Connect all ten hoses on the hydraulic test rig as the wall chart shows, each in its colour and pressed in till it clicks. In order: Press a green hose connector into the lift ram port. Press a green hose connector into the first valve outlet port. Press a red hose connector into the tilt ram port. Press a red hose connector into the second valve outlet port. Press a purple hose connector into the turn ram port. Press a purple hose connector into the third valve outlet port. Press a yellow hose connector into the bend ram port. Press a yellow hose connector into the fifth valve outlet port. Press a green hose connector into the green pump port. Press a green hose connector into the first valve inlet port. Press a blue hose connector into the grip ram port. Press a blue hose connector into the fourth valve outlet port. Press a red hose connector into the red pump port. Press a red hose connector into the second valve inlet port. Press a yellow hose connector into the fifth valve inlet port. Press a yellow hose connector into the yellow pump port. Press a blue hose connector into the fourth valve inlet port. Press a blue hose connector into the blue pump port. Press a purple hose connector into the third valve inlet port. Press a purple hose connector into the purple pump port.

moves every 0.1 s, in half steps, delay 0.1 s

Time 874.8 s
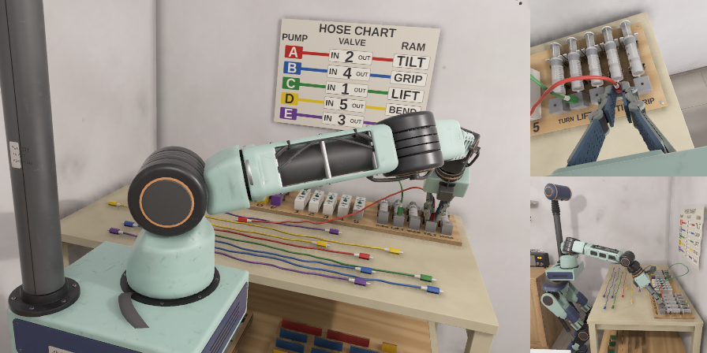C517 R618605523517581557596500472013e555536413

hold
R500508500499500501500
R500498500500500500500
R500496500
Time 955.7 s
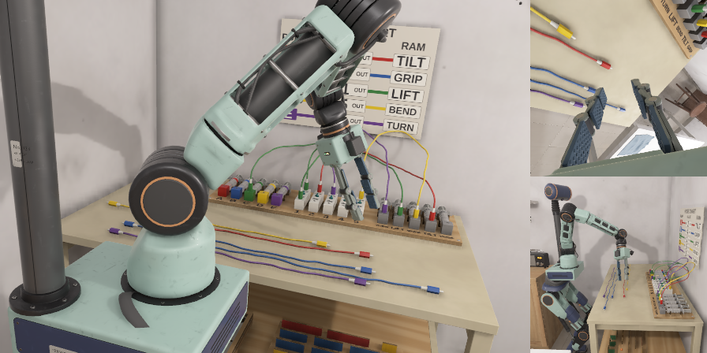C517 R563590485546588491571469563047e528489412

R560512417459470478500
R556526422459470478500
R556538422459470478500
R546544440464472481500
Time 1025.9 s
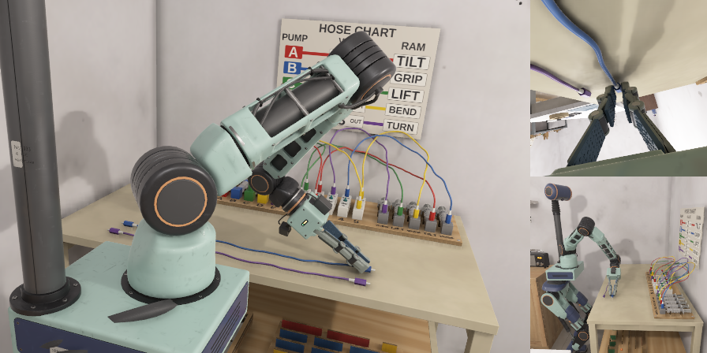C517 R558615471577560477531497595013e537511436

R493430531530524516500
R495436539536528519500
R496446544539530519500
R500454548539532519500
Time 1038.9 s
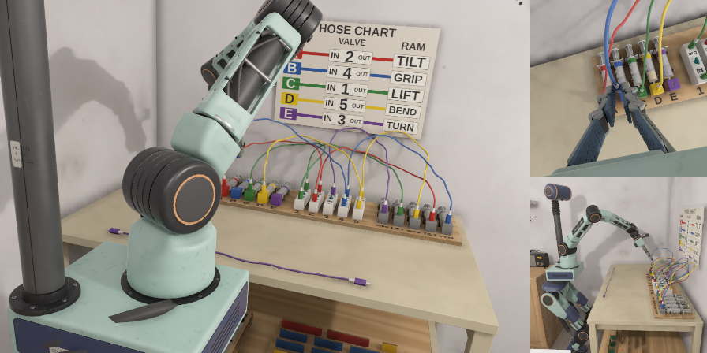C517 R483583564516583554596500471013e509494452

R502560496e525538518
R500552497e525540518
R501542499
R500524500
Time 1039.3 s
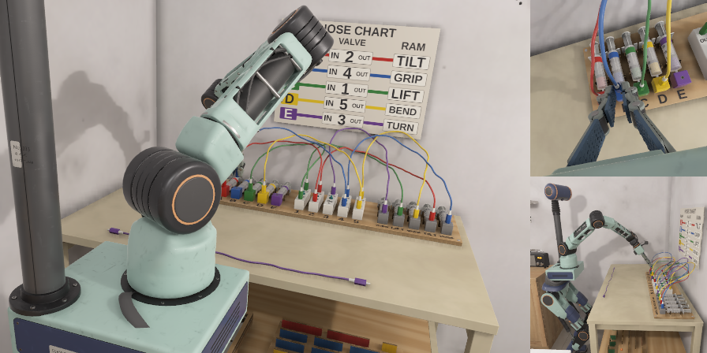C517 R483597563516582555596501471013e515503456

hold
hold
R501500499
hold
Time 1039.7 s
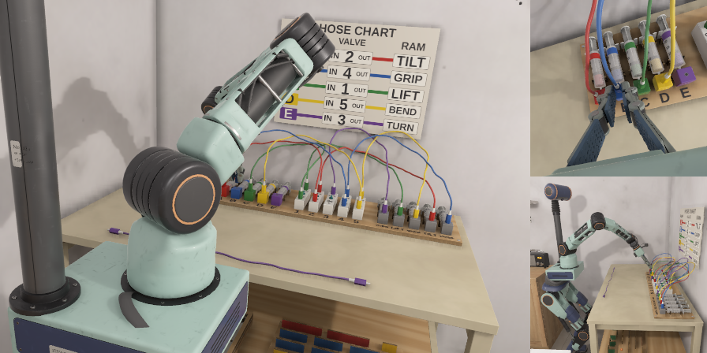C517 R483600563516582555596501471013e515504458

R500506500
R500512500
R500512500
R500510500
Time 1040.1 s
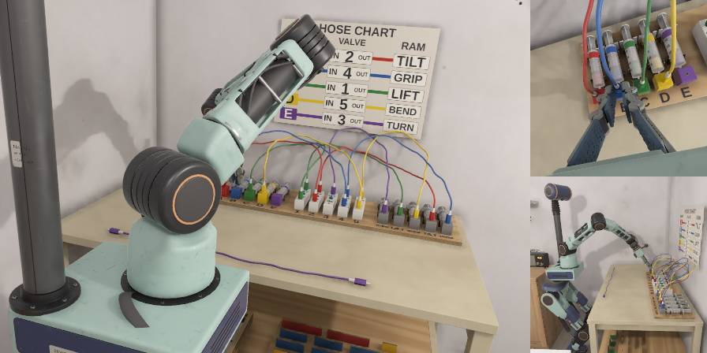C517 R483602563516582555596501471013e516505458

R500512500
R500514500
R500516497e507514505
R500520497e512520505
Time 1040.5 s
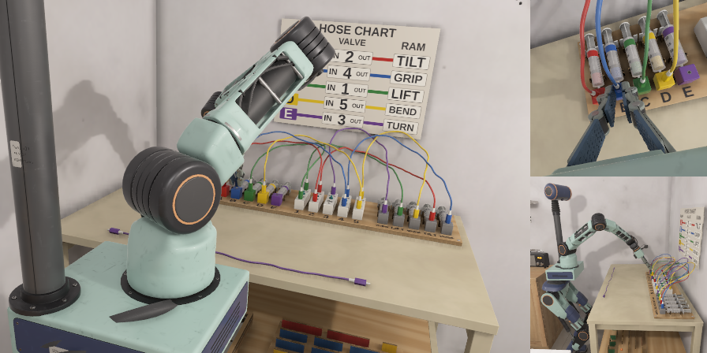C517 R483603563516581556596501471013e516506459

R500526497e517526507
R500528497e515526508
Re510518505
hold
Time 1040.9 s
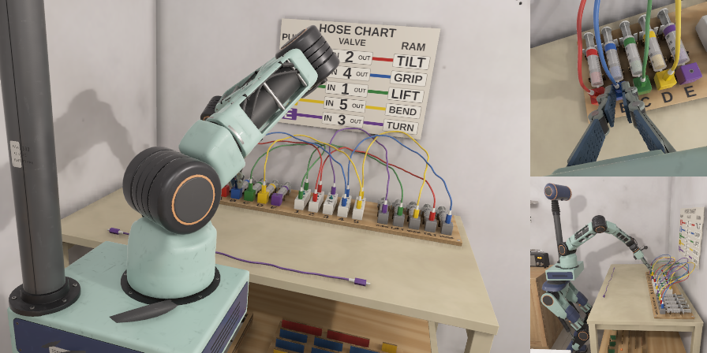C517 R483605563517580557596501471013e518509459

hold
hold
R500508497497500500500
R499498499500500500500
R499496499
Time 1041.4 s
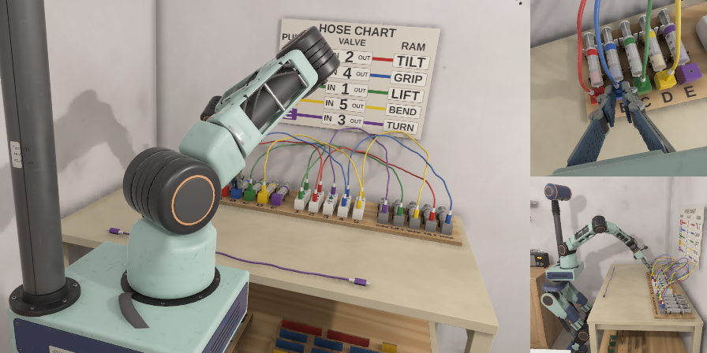C517 R483605563517580557596501471013e519510459

hold
hold
R499498499500500500515
hold
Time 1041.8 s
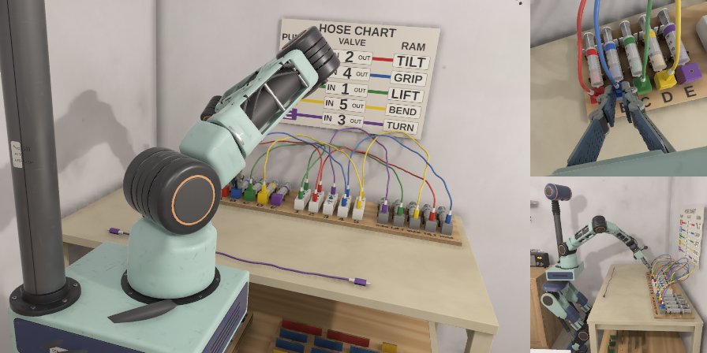C517 R483605563516581557596501471013e519510459

hold
hold
hold
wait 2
R496480487494496497500
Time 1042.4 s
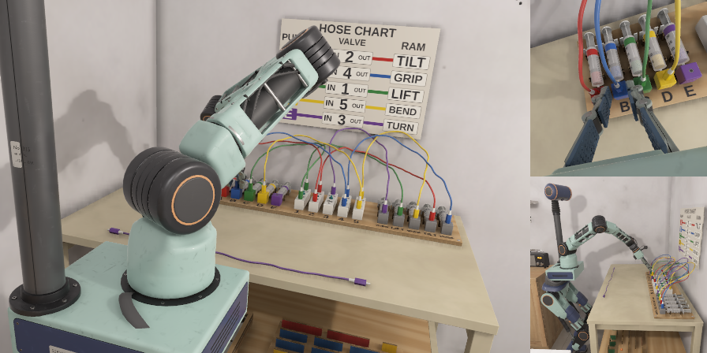C517 R483605563516581557596501471028e519509459

R493458471489490494500
R499442448481484490500
R508442425472480487504
R523458409467476484500
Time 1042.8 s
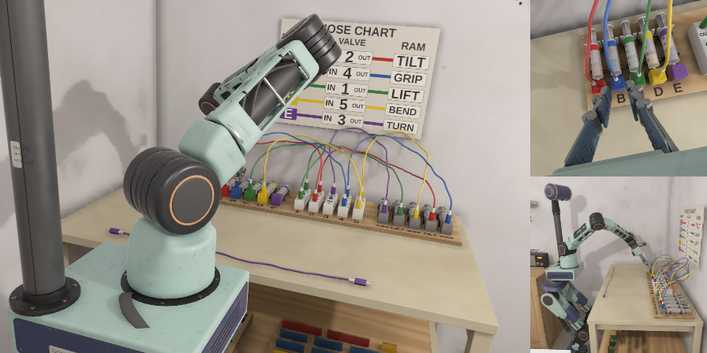C517 R483597557516584552597494478028e518503454

R538474399461470481507
R549488396457468479500
R556494398457470479500
R563498400457470479500
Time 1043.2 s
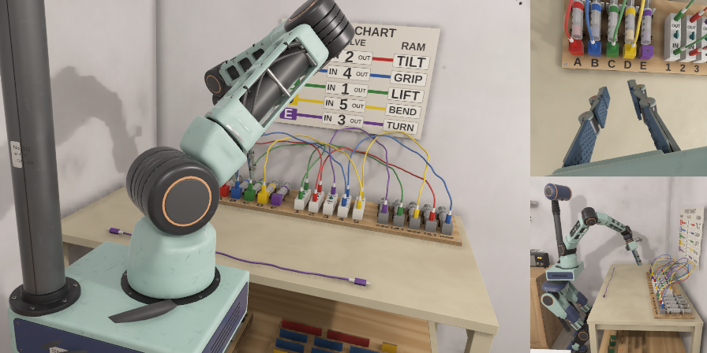C517 R491590536521592532597477503036e521496443

R569500400457468479505
R572502400457468479500
R573500402459470478503
R570500402459470478500
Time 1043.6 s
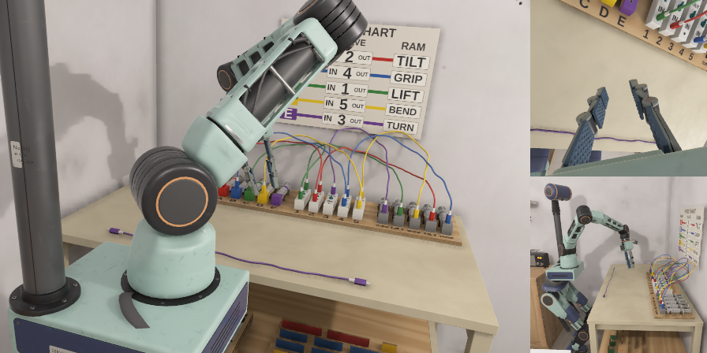C517 R505590514531595510588468534041e523493434

R572500400457468477503
R572500403459470478500
R572500403457470479503
R573502405456470478500
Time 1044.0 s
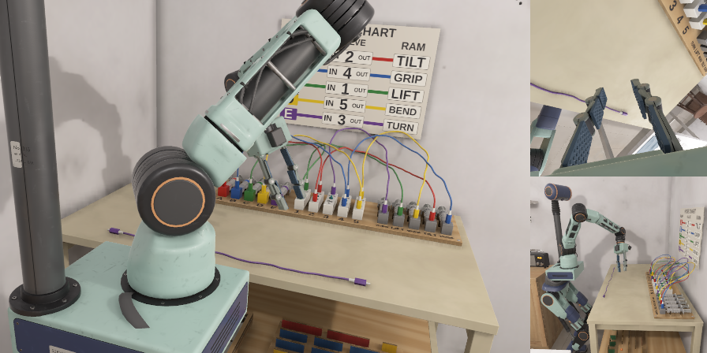C517 R521590493546588492572469562046e524490427

R571508406457470477500
R567522410459470478500
R564536413460470479500
R555546426463470480500
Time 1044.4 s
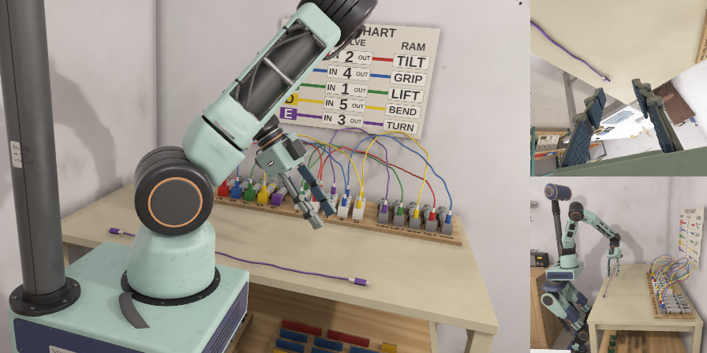C517 R536592473563574479550481585049e524488424

R544546444467474481500
R532548463477482489500
R524546476488492495500
R519544485493496495500
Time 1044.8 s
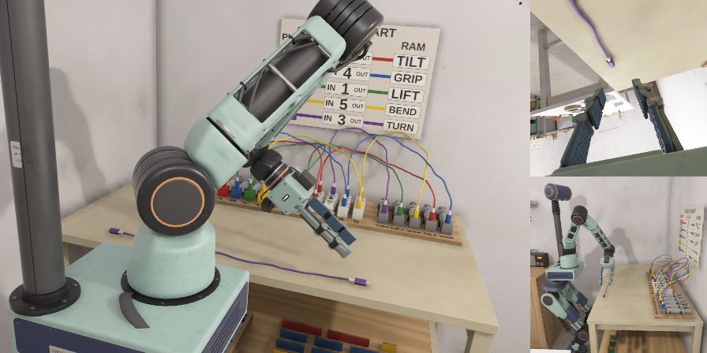C517 R547602461576560476532497595049e528495429

R513538494496496496500
R506524497
hold
hold
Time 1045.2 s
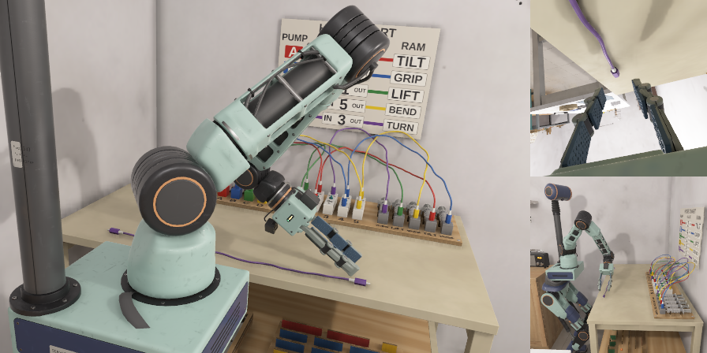C517 R550609459578557476529500596049e532502433

R500500500499500501500
hold
hold
R504508499500500500493
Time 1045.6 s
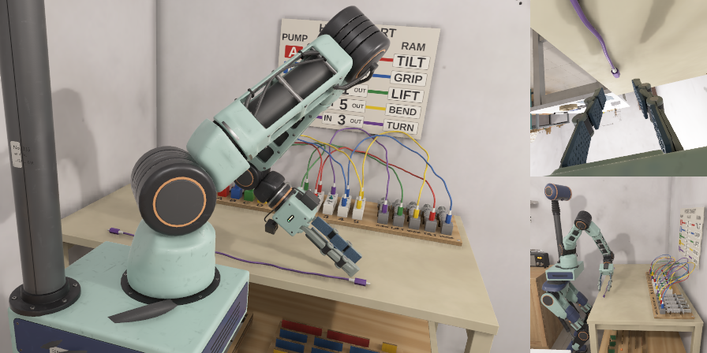C517 R550610458578558476529501596049e533502433

R509516498501500499479
R511524498
R511526498500500500482
R509522498
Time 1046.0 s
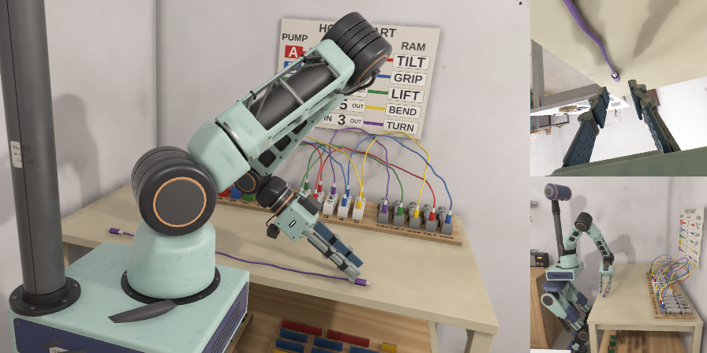C517 R551613458578557476529500596031e534504434

R506516497
R503514497
R501514499
R500510500501498499500
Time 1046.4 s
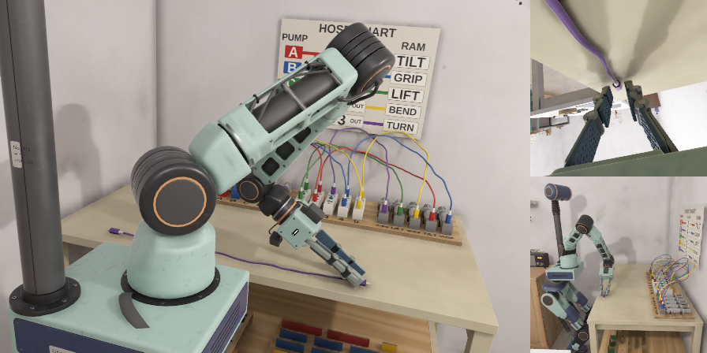C517 R553617458578557476529500596025e536508435

hold
hold
R500504500500500503490
R500504500500500503490
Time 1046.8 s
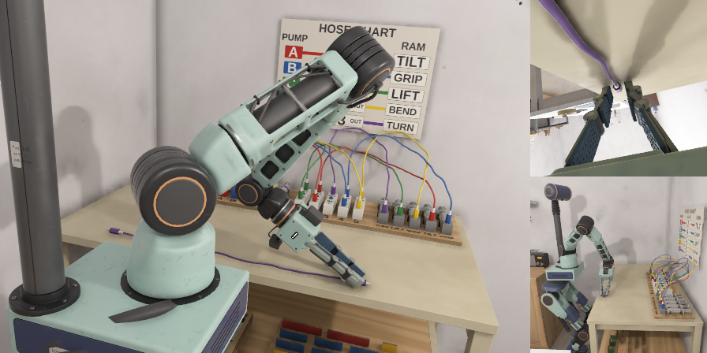C517 R553617458579556477529499596024e537509436

R500504500499500501478
R499504499
hold
hold
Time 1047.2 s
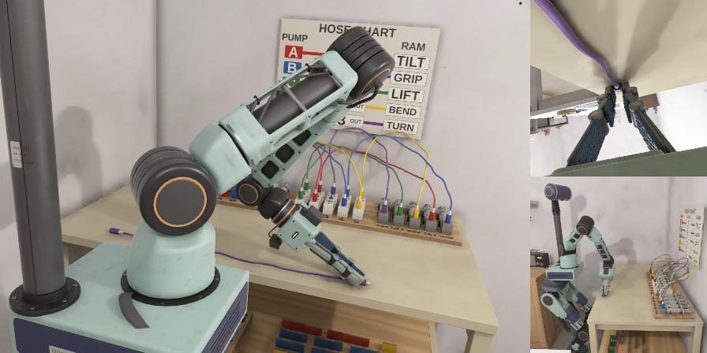C517 R553618458579557477529499596013e537509436

hold
hold
R494480500507506505500
R488454505514512509500
R486432518522518512500
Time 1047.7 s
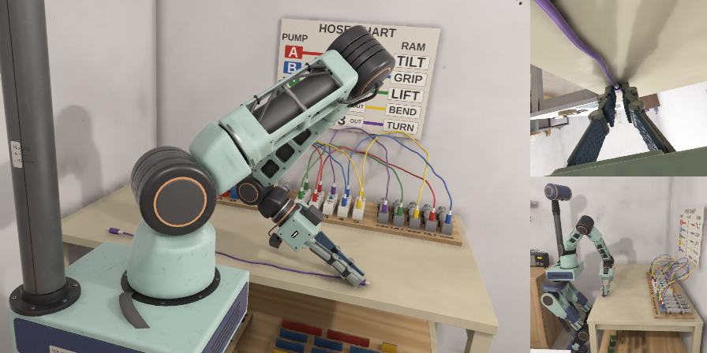C517 R552616458578558477530498595013e536507434

R488426535529524514500
R493432546534528517500
R496440555539530519500
R498448564540530521500
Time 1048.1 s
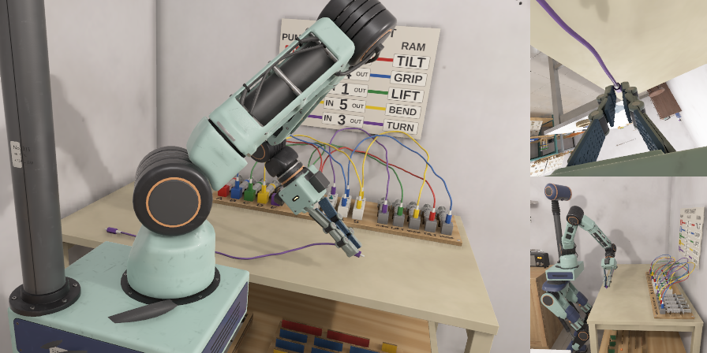C517 R550601465567571478547483587013e530493420

R499456571540530521500
R499468576540530521500
R497480578539530519500
R497490583540530521500
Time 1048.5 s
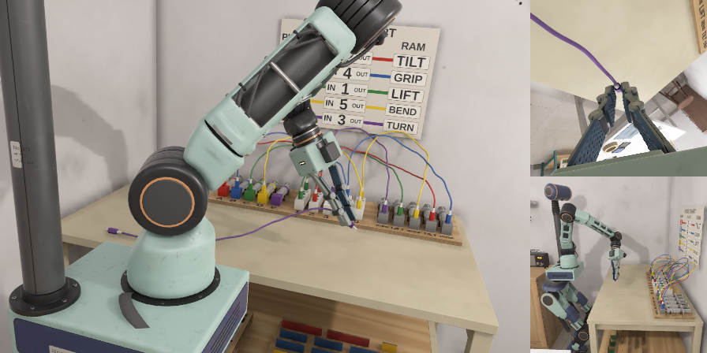C517 R549591479550586487569470566013e529490412

R498496588540530521500
R498500591541530519500
R498502591541530519500
R500502586540530521500
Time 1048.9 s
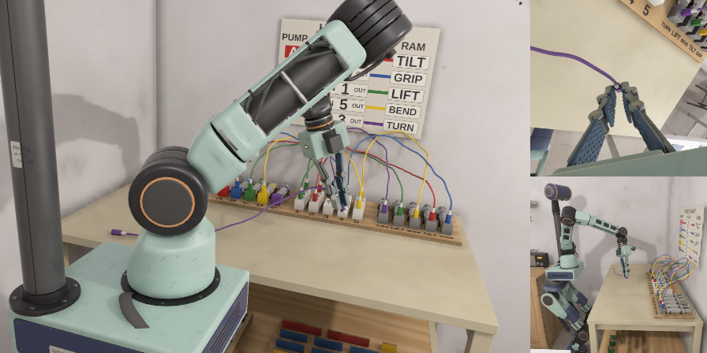C517 R548590499534594504586467538013e534495413

R502502589540530521500
R504502591541530519500
R504502588541530519500
R508502584541530519500
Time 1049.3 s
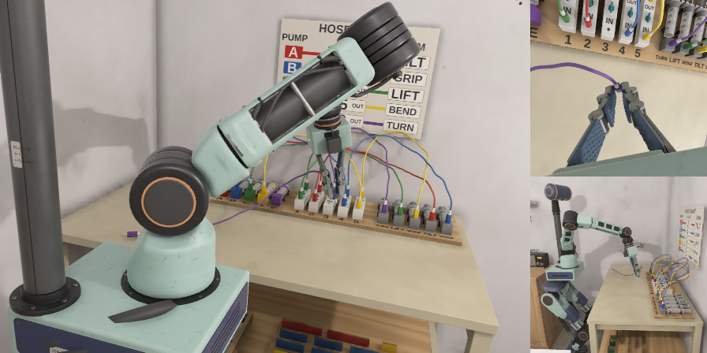C517 R548590518523594525596475507013e539501415

R507506580541530519500
R505508565534526517500
R504512550528520513500
R505526539521514508500
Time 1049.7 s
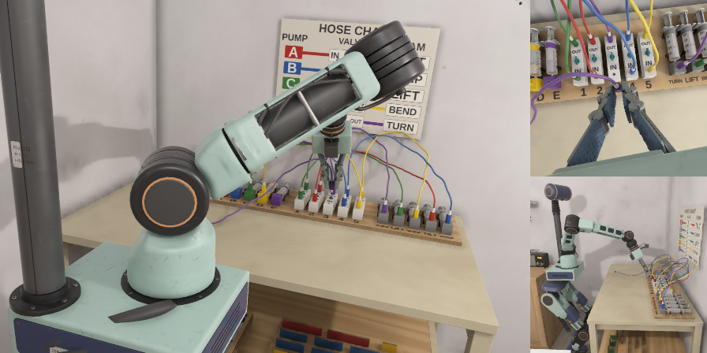C517 R550591535517587547598491481013e542507417

R504538531512508505500e513528515
R504542523508506503500
R505538514507504502500
R501524504504502502500
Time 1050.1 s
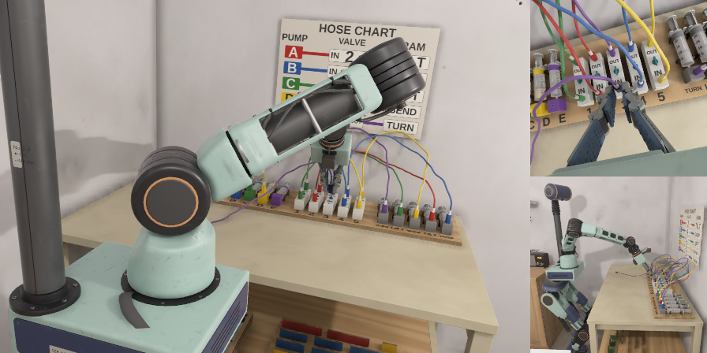C517 R551597543516582555596499472013e545512420

hold
hold
hold
hold
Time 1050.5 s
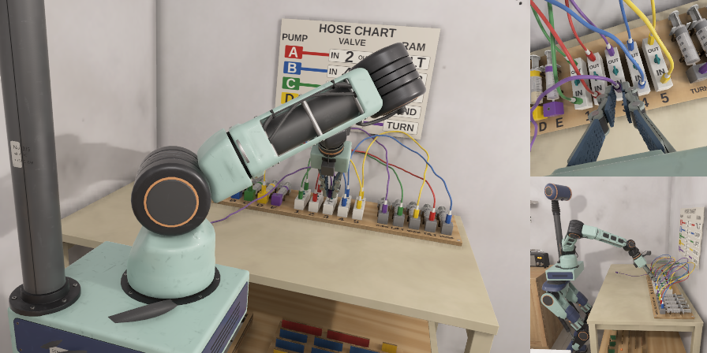C517 R551600543516581556596501471013e545514421

hold
hold
hold
R499506501
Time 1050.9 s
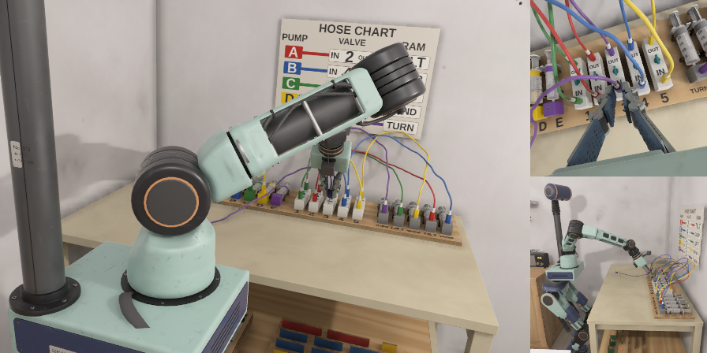C517 R551600543516581556596501471013e545514421

R499512501
R499514501
R499510501
R500510500
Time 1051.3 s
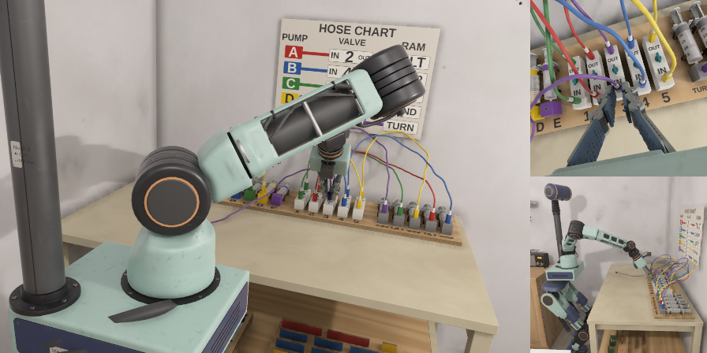C517 R551603543516581556596501471013e545514421

R499514499
R499518499
R500520497
R500524497
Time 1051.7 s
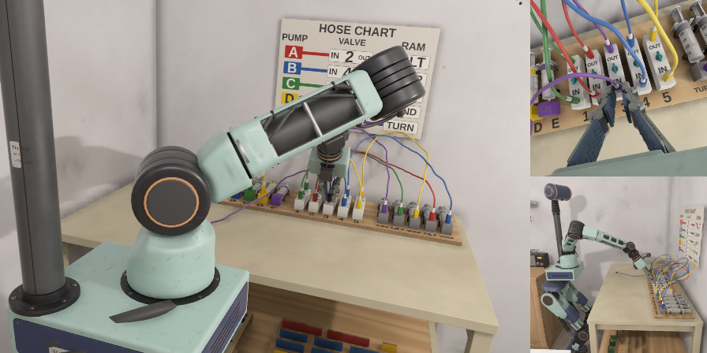C517 R550604543517580557596500471013e546515422

R499528499
hold
hold
R499508499499500501500
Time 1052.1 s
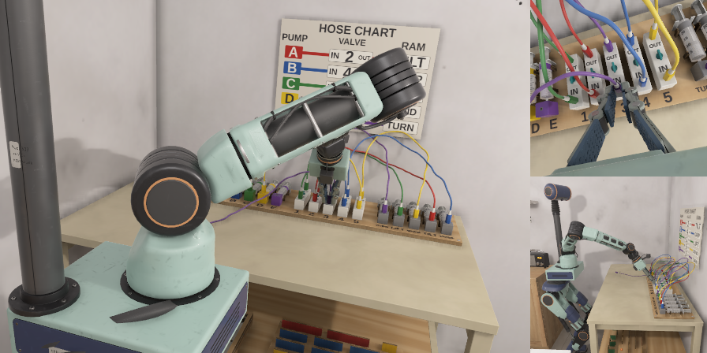C517 R551605543517580558596500471013e546516422

R499498499500500500500
R499496499
hold
hold
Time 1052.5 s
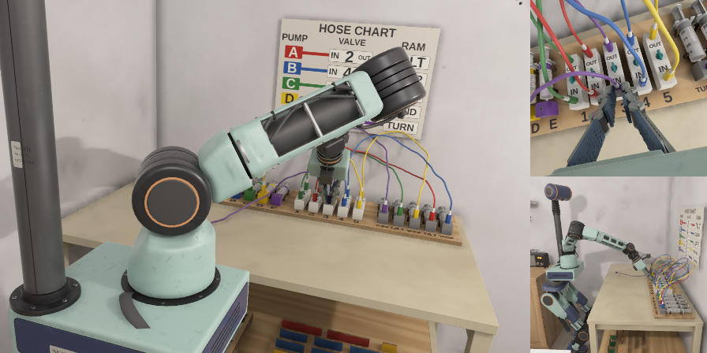C517 R551605543517580558596500471013e546515421

R499498499500500500515
hold
hold
hold
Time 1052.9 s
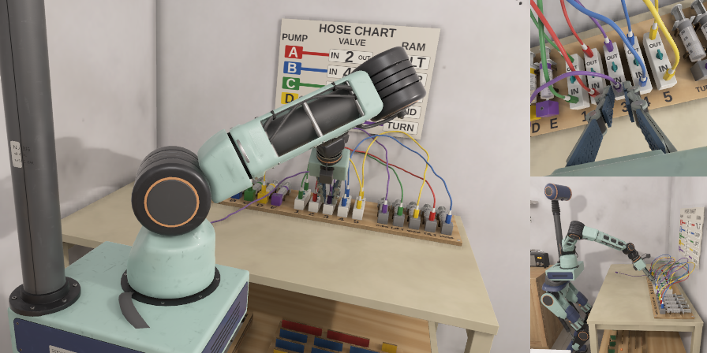C517 R550605543517580558596500471024e546515421

hold
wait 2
R496480487496502504500
R489454473490504507500
R472432457482506513500
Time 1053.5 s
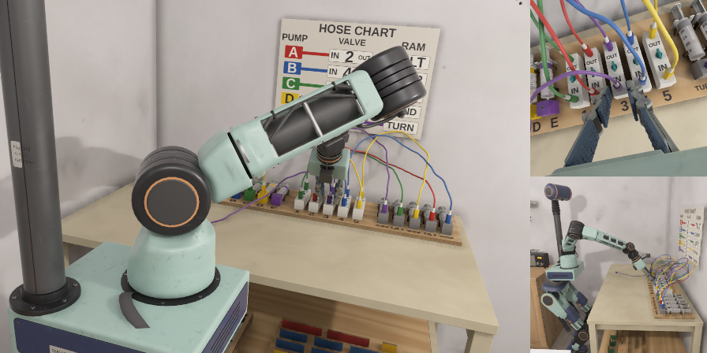C517 R550604542516581556596501471028e545514420

R453424451475508517505
R432424448469512522500
R412428450462514526508
R398446455459512529500
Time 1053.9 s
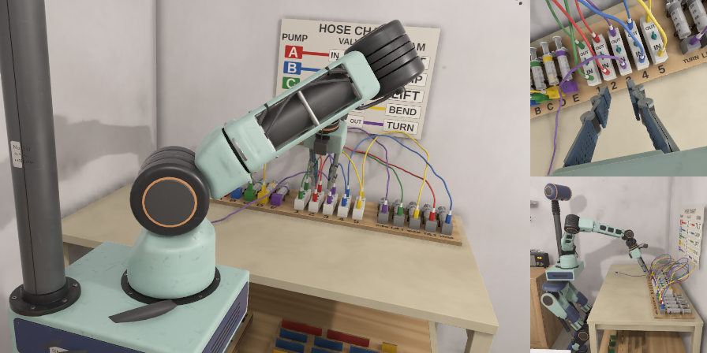C517 R541588532509591541593507463033e541505417

R387462459457514530504
R382478464459514529500
R380492468460514528503
R377498468460514528500e485518564
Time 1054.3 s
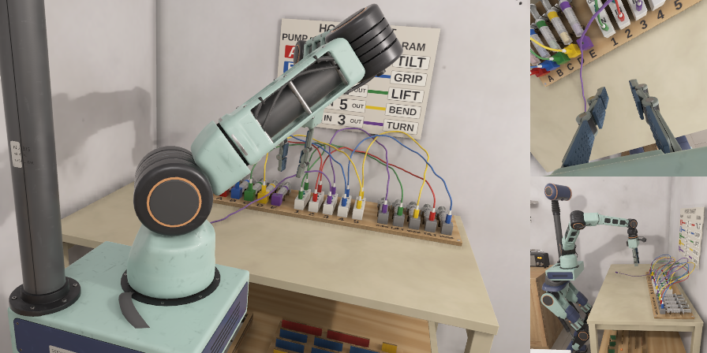C517 R517579522492599512586513451041e535501426

R377500471460514528504
R374500471460514528500
R377504471460514528500
R383516471462514529500
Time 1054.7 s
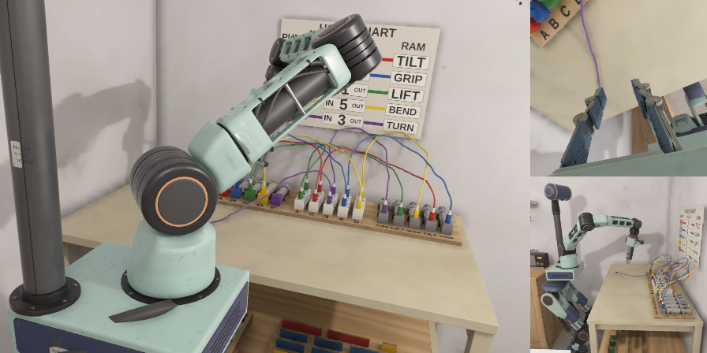C517 R491578515473595485578513438048e531505440

R388532474460514530500
R398558476459514529500
R412580480462514529503
R431582484465514526500
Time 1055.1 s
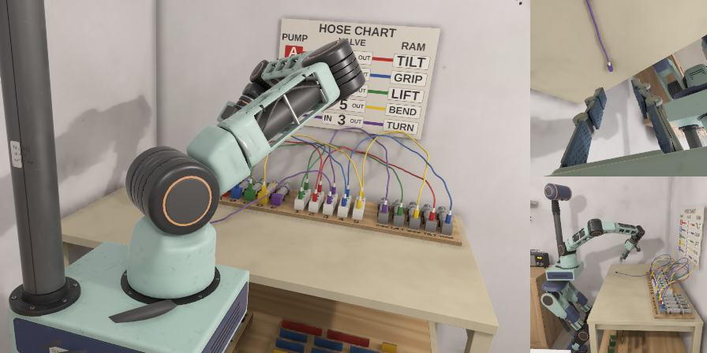C517 R466585509452579463568508427048e530516453

R448572485469512522500
R461562487479508516500e500556524
R472554490491506508500e495526515
R482546492497504503500e495514510
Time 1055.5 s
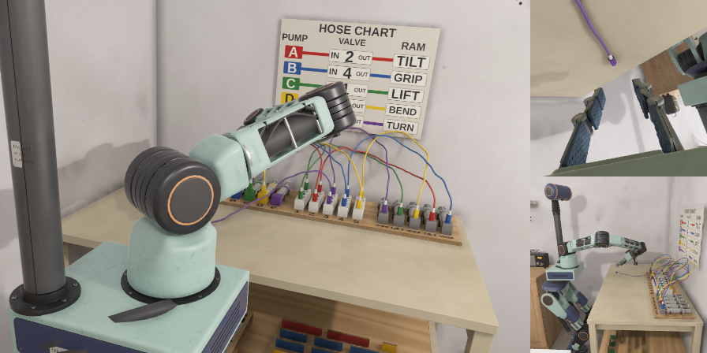C517 R454601506437560451562501421051e530533461

R489540494499502501500
R495524494499500501500
hold
hold
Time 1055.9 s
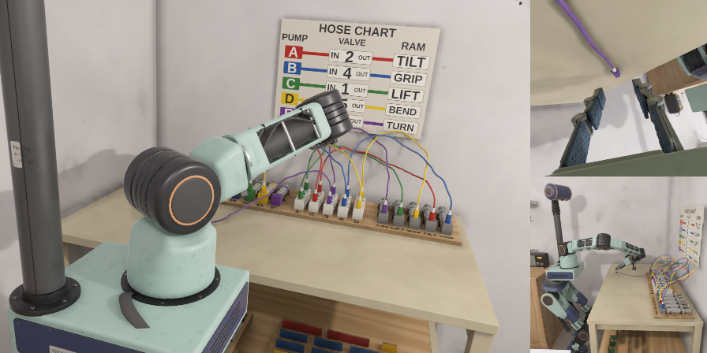C517 R451609504435557450560500420051e530537463

hold
R497508500500500500491
R494516497499498501478
R492524494499494501500
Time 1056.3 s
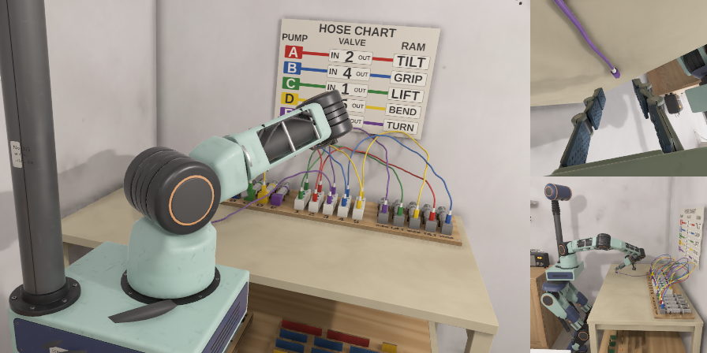C517 R451610504435557451560500420049e530537463

R490526492499494501485
R492522494499496501500
R494518497
R497514500
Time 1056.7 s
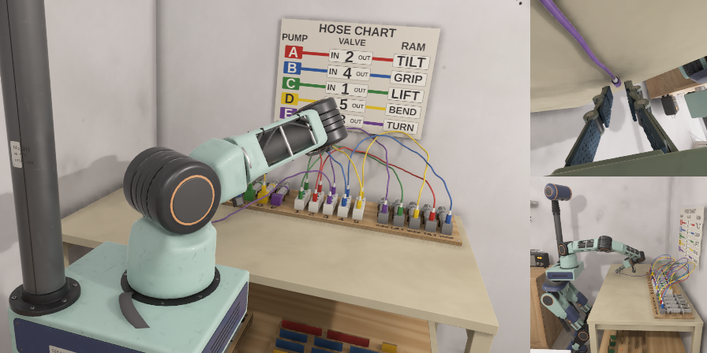C517 R449615503436556447563500423025e528541466

R500514500
R500510500
hold
hold
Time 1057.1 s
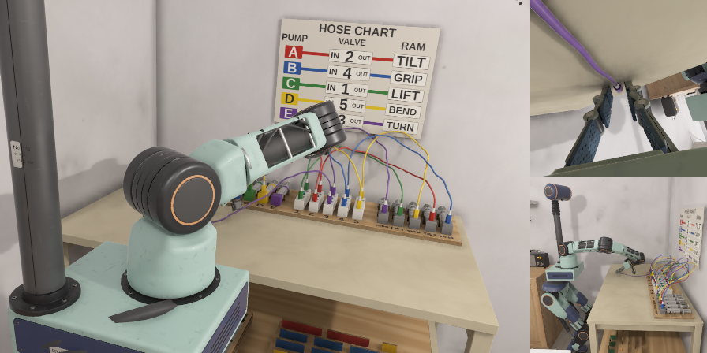C517 R449617503436556447563500423024e528543466

R500506500501500499490
R500506500501500499490
R500506500500500500490
R499504501500500500485
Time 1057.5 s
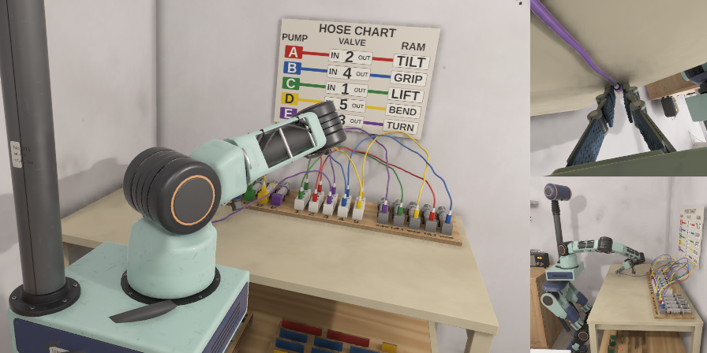C517 R449617502436556447564500423014e528543466

hold
hold
R500504500
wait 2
R504478504506498497500
